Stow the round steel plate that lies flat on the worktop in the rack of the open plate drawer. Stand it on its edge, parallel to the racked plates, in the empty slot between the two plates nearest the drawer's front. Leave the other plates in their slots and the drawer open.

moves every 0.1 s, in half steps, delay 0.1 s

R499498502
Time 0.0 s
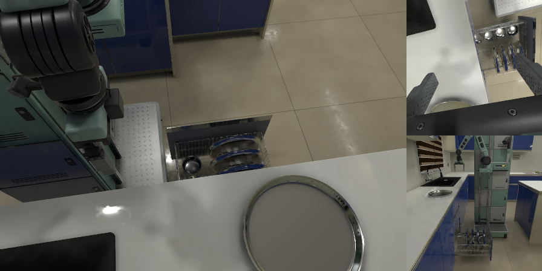C561 R461616309500600500484500599110e446493365

R514504503498500499500
R539512507494500499500
R574522509489500499500
R600532512483500498500
R617542514481500497500
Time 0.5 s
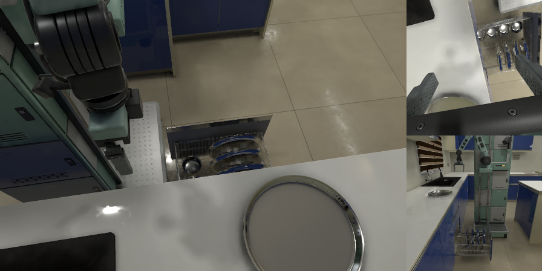C561 R470619310500600496484504599110e449494365

R623546515479500496500
R623548515481500497500
R626552514479500496500
R623554515479500496500
R621556514480500494500
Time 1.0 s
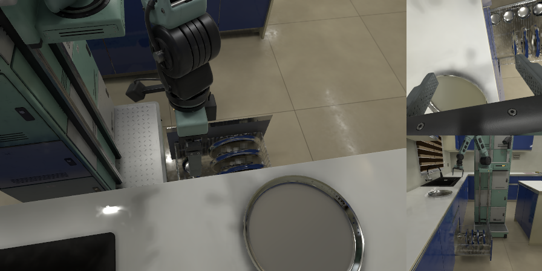C561 R500631313503598480484521597110e470501365

R624560513480500494500
R622564512479500496500
R623566515479500496500
R623570515479500496500
R615568513481500497500
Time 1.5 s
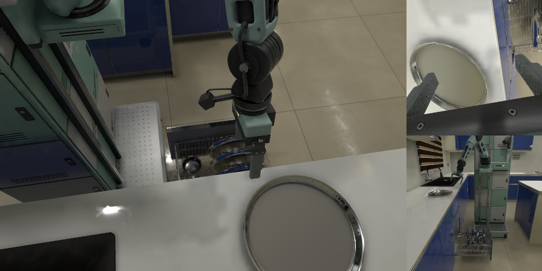C561 R530646317506593464485536592110e499517376

R609566512483500498500
R589556511488500498500
R571546508490498497500
R543528504
R519512503
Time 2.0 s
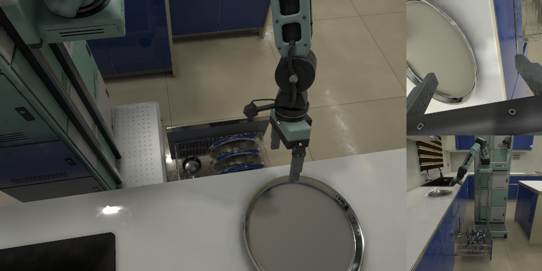C561 R552661319507589454485546587110e517540389

hold
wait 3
R497496501
R496494500
hold
hold
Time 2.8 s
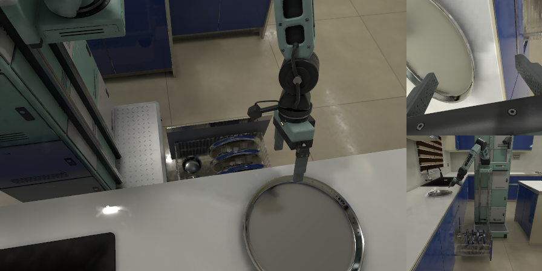C561 R554661319508588454485547587110e518542390

hold
R497512501494500499500
R496532498486500497500
R495560497479500496500
R495574497477500497500
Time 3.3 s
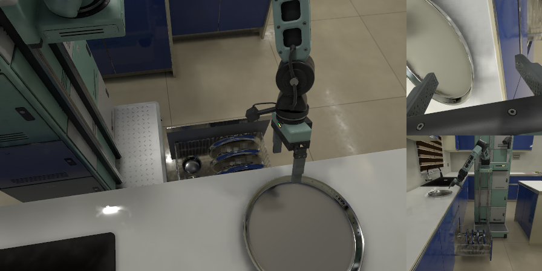C561 R553665319509586449486551585110e520546393

R496570503
R496554512
R495528522
R493516535496500498500
R493508544486500497500
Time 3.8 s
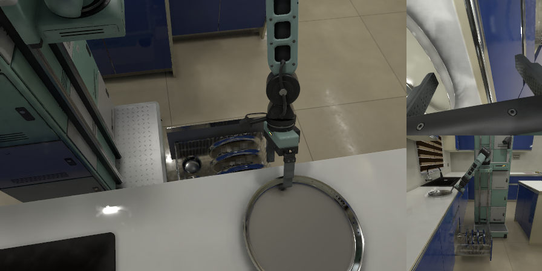C561 R553678321509581442487558580110e525564403

R488510548475500496500
R489508564479500496500
R486502574
R487500568
R488498548499500502500
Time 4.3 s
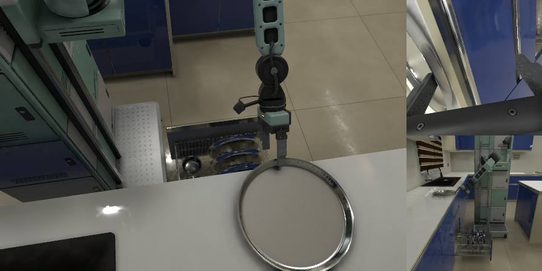C561 R551680334512573432488569572110e522575427

R496488507487500500500
R501478469472500497462
R505470446463500494500
R507470443463500494460
R509474453467500494460
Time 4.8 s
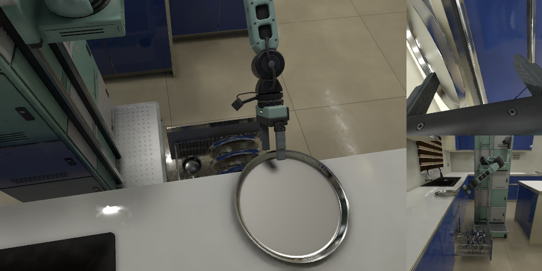C561 R551676331513560421490580559090e517587440

R506480463475500496460
R504488479484500496500
hold
hold
R498498499500500500465
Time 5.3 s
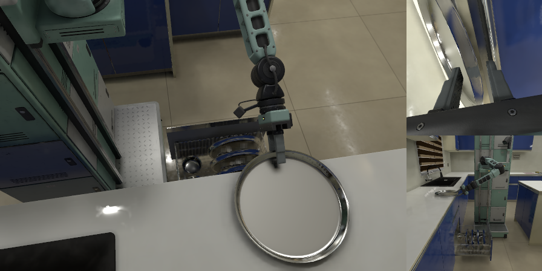C561 R552673325514547413493588546035e512604444

hold
hold
hold
hold
hold
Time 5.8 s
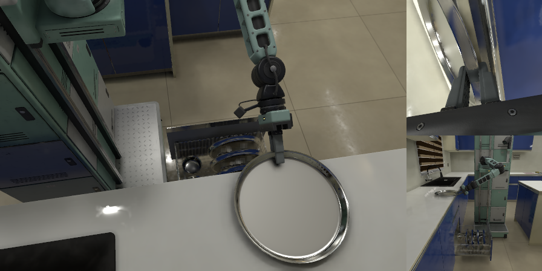C561 R552673325514547413491588547014e513603443

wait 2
R496476507504494497500
R499452515507486499500
R500430530512476499500
R501426541514466503500
R500424556517458507500e504330479
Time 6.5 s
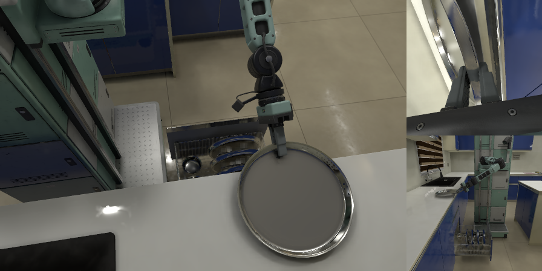C561 R553665329524553419486585551015e515590444

R499424567521454511500e493316465
R498426578520452513500
R498430587521450516500
R497436593519448515500
R495442597518448516500
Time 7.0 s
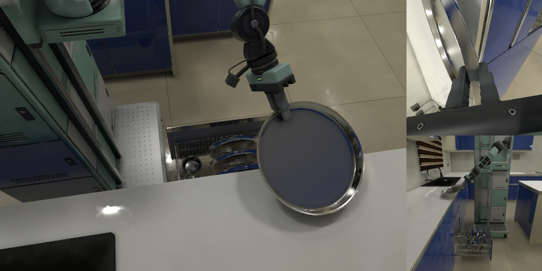C561 R552649347545570444456572554014e512548436

R490452601517448520500
R490462601516450522500
R490478601513450523500
R489492598511450522500
R488502596508448524500
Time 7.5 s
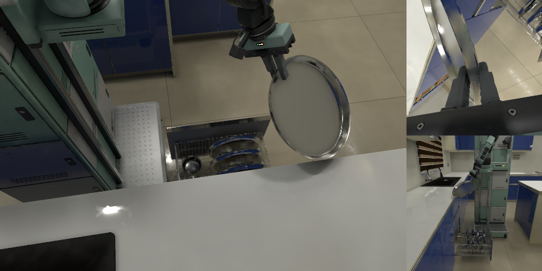C561 R550640370548584476425554538014e499519422

R487506590508448524500
R488510579505450525500
R487512568503452524500
R489510551501460521500
R494506533499468515500
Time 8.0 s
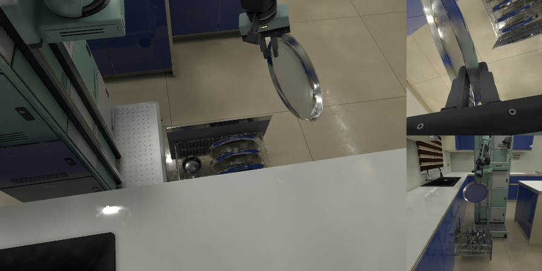C561 R547643390534594498406534504014e494510404

R497504523499474511500
R499502520499476511500
R498506521499470515500
R495510518497460519500
R493514514495452522500
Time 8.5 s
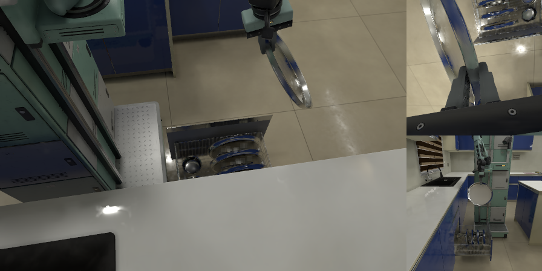C561 R546646396520598504404521480014e495514375

R492516507492448523500
R493518501488448523500
R492520498486448522500
R492520498485448519500
R495518497484448518500
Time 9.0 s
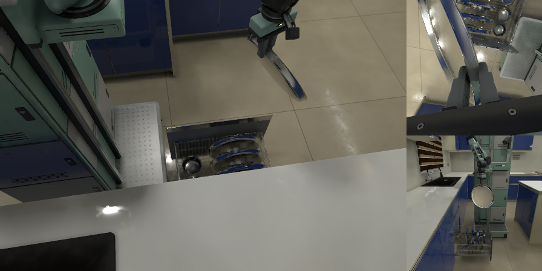C561 R544651397499600499419499441014e501527361

R496518495482448518500
R496518495480448517500e534534522
R494518495476448515500e533530528
R497514494476448512500e530526538
R498514495475448509500
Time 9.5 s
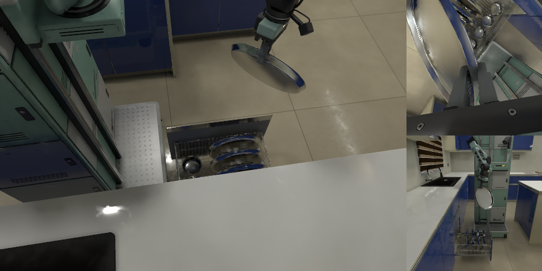C561 R544656395489597480453477415012e509535365

R501512494475450509500
R501510494474450507500
R503508495473448504500
R502506496477450501500
R502502496478456500500
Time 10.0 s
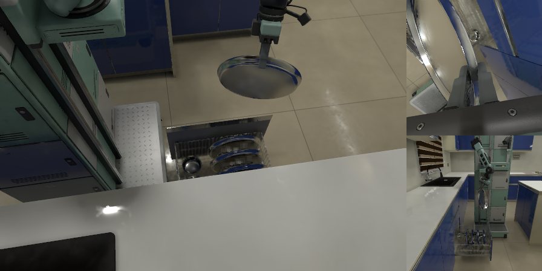C561 R544659393497589455493455411012e515539377

R502500496482466500500
R500500500487474500500
R500498500491484500500e504504509
hold
R497496501500498500500
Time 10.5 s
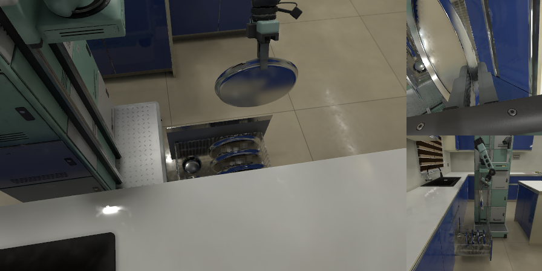C561 R545660393509583445513444418012e516539385

hold
hold
hold
R499502502
R499510502e499514502
R497522501e499526502
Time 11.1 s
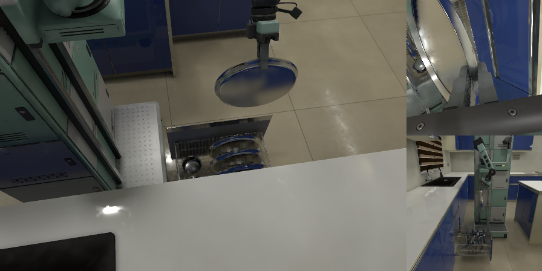C561 R545661393509583445514445418012e517540385

R497532501e497536501
R497540501e500544500
R497552501e504552502
R497554501e505554503
R499548502e503550504
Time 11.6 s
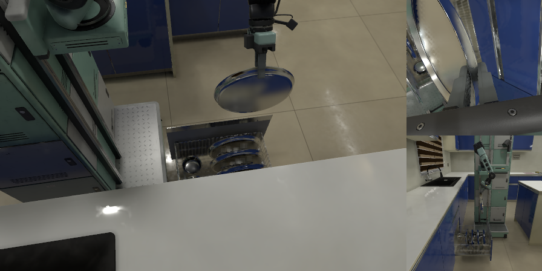C561 R545671393509583445514445418012e517549385

R499540502e499544502
R497540501e498544499
R497542501e500546500
R497542501e500544500
R499540502e499544502
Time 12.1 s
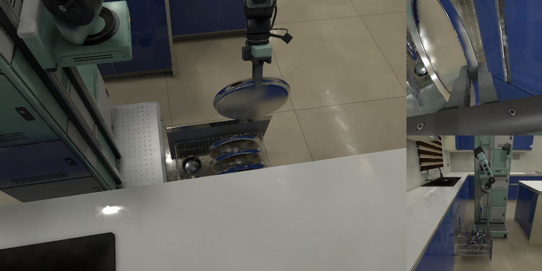C561 R545683393509583445514445418012e517560385

R497542501e500544500
R497542501e500544500
R497540501e500544500
R499538502e497542501
R499542502e498546499
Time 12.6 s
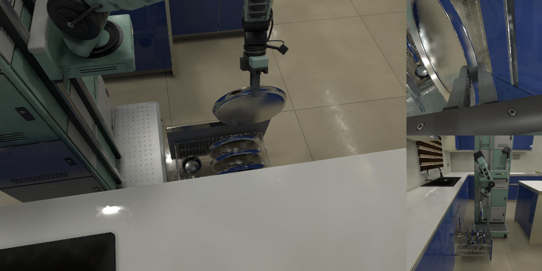C561 R545693393509583445514445418012e517571385

R497544501e500548500
R497542501e500546500
R497540501e499544502
R499540502e499544502
R497542501e500546500
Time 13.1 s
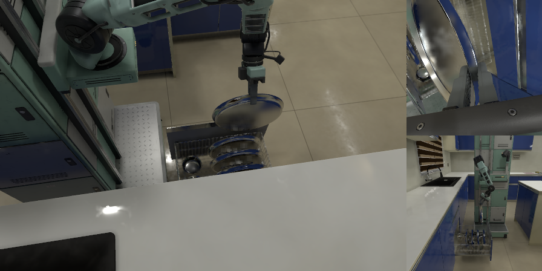C561 R545704393509583445514445418012e517582385

R497542501e500546500
R497542501e500546500
R499540502e499544502
R499540502e499544502
R499540502e498544499
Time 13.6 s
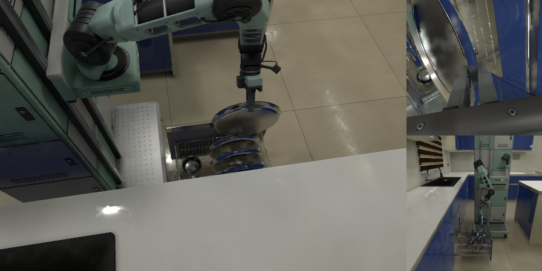C561 R545715393509583445514445418012e517593385

R498536499e496540498
R498526499e495530497
R497514501e496520498
hold
hold
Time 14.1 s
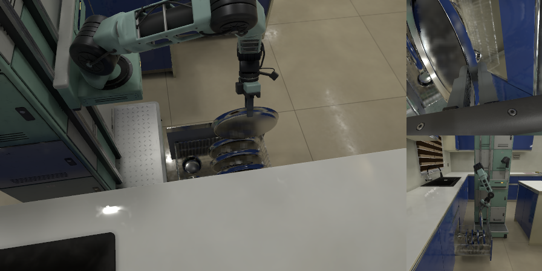C561 R545722393509583445514445418012e516602385

hold
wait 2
R500500500
R505514503495496502500
R512534504492492503500
R512558506490492502500
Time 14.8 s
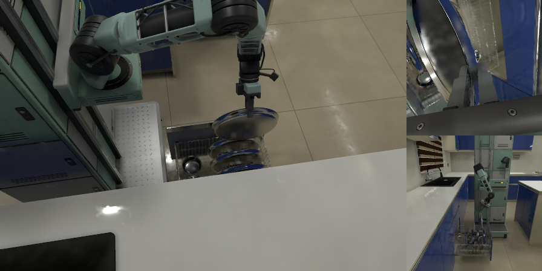C561 R546724393509582444515443419012e517603385

R509576505493494501500
R503588508495496502500e531584523
R501592507e527586514
R496590507
R497588505
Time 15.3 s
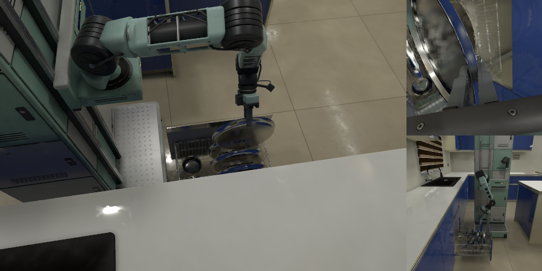C561 R548744394510580440519440423012e524620391

R498582508
R499576506e510570512
R498568508e507570508
R497564505
R496568507
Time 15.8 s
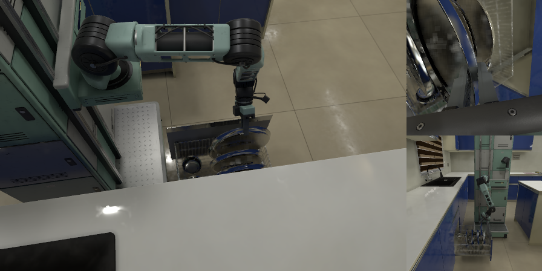C561 R547763396510580440519440423012e527639395

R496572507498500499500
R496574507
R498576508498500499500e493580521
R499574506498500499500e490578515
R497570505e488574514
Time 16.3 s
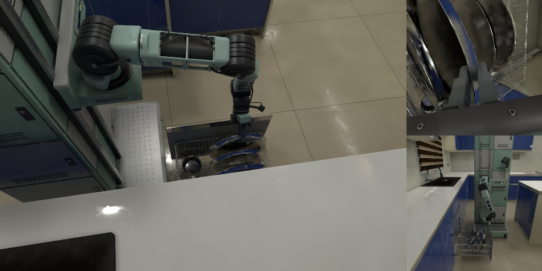C561 R547782397510579439518439423012e527656400

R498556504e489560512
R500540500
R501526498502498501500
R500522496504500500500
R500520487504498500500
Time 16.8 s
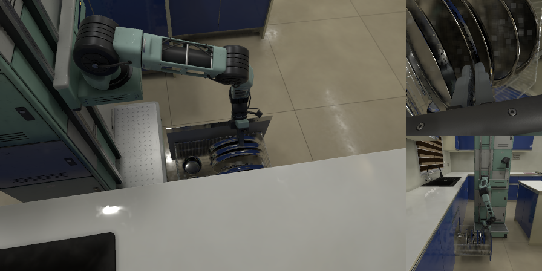C561 R547793398511579440518439423004e524668403

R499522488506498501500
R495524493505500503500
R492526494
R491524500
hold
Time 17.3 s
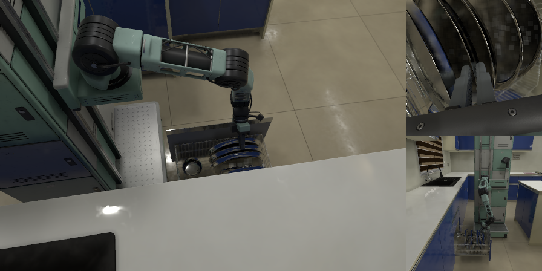C561 R548795395511580441519440422009e524670401

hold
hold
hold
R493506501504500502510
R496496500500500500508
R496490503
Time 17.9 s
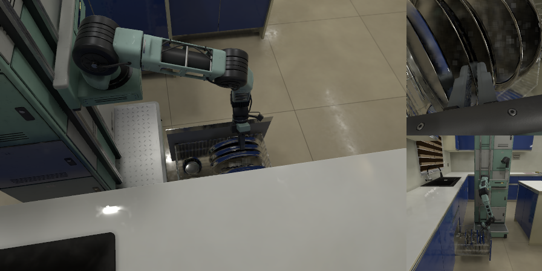C561 R548795395511579440519439423010e524671401

R495486504
R496476512
R495466522e507472499
R493448535e509456505
R489436542e510446507
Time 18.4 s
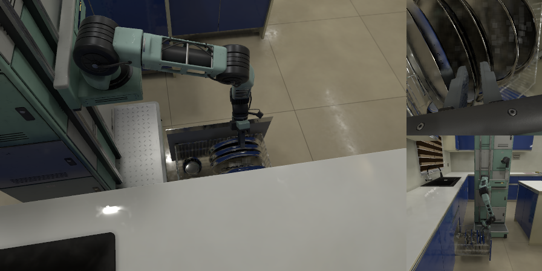C561 R548791397511579440519439423018e525667402

R493418544e510430515
R493408539500500500537e509418509
R495396531e507412499
R494390524500500500540
R496394516500502500540
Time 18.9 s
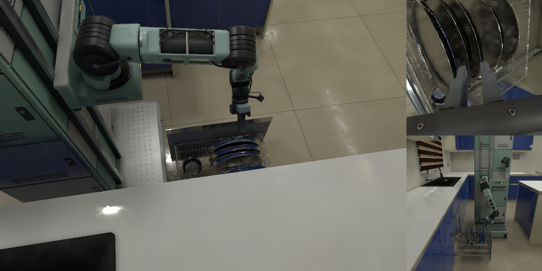C561 R546772407511580440519439423022e527650404

R497406510499500502540
R497426505499500502540
R496448503499500502519e496458491
R497470501e498482490
hold
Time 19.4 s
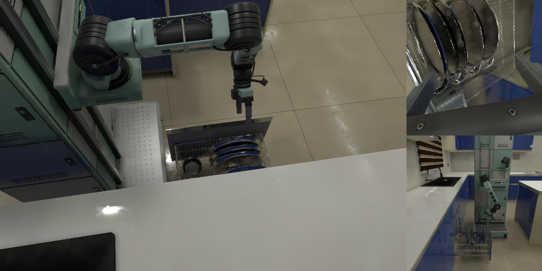C561 R546752409511580440519440423110e526632403

hold
hold
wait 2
R500500500
hold
hold
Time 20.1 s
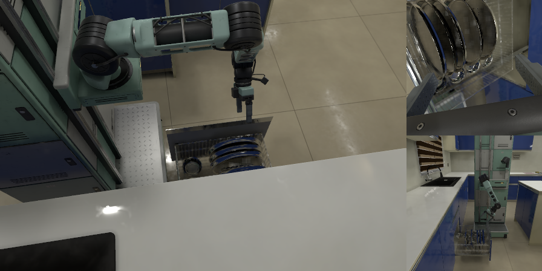C561 R546751409510580440519439423110e526631402

hold
hold
hold
hold
hold
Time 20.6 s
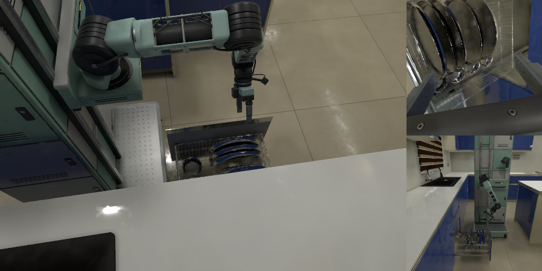C561 R546751409510580440519439423110e526631402

hold
hold
hold
hold
hold
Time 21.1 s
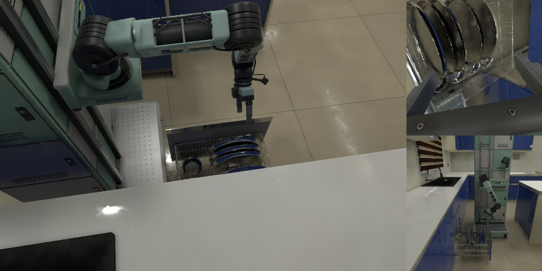C561 R546751409510580440519439423110e526631402

done
